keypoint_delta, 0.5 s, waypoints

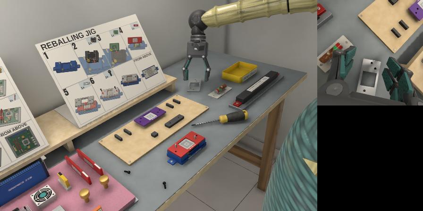R 113 504 1008, -11 92 -38, -96 0 27, 73. Camera 570, -5 53 85, 100 9 0

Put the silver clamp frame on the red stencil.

R500511536506499503504499492
